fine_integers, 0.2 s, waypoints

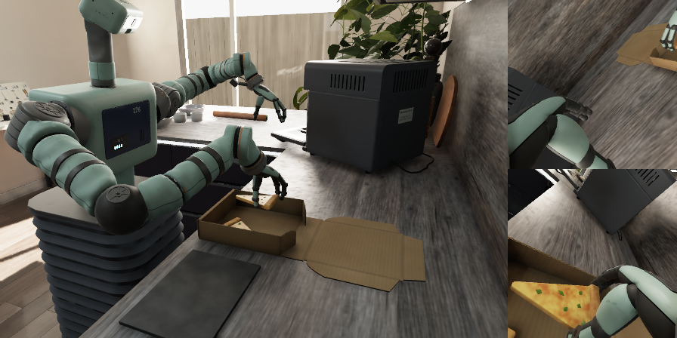R 489 33 70, 0 0 -100, 51 86 1, 65, tips 11 2 105, 18 79 105, 4 81 105. L 378 359 213, -1 0 -100, -100 0 1, 81, tips 13 10 103, 18 -89 104, 3 -90 105. Base. Camera 763 -748 456, -35 87 -34, 93 37 -1
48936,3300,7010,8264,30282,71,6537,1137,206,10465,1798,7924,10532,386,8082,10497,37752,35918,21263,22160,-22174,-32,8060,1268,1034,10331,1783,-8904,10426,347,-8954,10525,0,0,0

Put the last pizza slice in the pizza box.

48903,3342,5456,8239,30284,60,5050,1237,1005,10465,1755,7408,10577,422,7926,10504,37749,35970,21239,22161,-22172,-25,8060,1268,1034,10331,1783,-8904,10426,347,-8954,10525,-14,-10,0
